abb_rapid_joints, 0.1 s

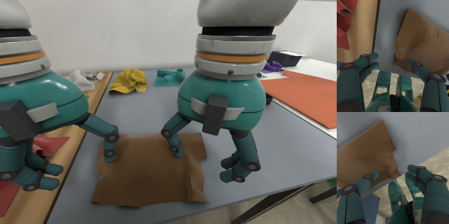R joints 72 48 -72 129 -105 89 40, 289 -95 62, -5 1 -100, -56 -83 2, 63, tips 0 -41 145, 12 40 146, -12 39 146. L joints 92 50 -93 123 -97 70 14, 321 98 61, -5 0 -100, 20 -98 -1, 63, tips 0 41 146, 12 -39 146, -12 -39 147. Torso joints 480. Base. Head -12 38. Camera 193 -18 248, 77 -17 -61, -21 -98 0
T_ROB_R: MoveAbsJ [71.8,47.5,-72.4,129.2,-104.7,89.0,39.7], vmax, fine, tool0;
T_ROB_R: g_MoveTo 63.4;
T_ROB_R: Set_thumb [0.0,-40.9,145.3];
T_ROB_R: Set_index [11.5,39.8,146.4];
T_ROB_R: Set_middle [-11.5,39.5,146.4];
T_ROB_L: MoveAbsJ [91.5,50.1,-93.1,123.4,-96.6,70.1,14.3], vmax, fine, tool0;
T_ROB_L: g_MoveTo 63.1;
T_ROB_L: Set_thumb [0.0,40.7,145.7];
T_ROB_L: Set_index [11.5,-39.4,146.5];
T_ROB_L: Set_middle [-11.5,-39.5,146.8];
Set_torso [480.4];
Set_base [0.0,0.0,0.0];
Set_head [-12.1,37.9];

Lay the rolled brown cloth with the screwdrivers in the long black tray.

T_ROB_R: MoveAbsJ [71.1,47.9,-71.5,128.3,-105.0,89.5,47.6], vmax, fine, tool0;
T_ROB_R: g_MoveTo 64.0;
T_ROB_R: Set_thumb [0.0,-40.7,145.2];
T_ROB_R: Set_index [11.5,39.8,146.1];
T_ROB_R: Set_middle [-11.5,39.9,146.5];
T_ROB_L: MoveAbsJ [91.8,49.9,-93.4,122.1,-96.5,69.7,22.9], vmax, fine, tool0;
T_ROB_L: g_MoveTo 63.2;
T_ROB_L: Set_thumb [0.0,41.0,145.7];
T_ROB_L: Set_index [11.5,-39.1,146.3];
T_ROB_L: Set_middle [-11.5,-39.9,146.8];
Set_torso [481.2];
Set_base [-0.1,0.1,0.0];
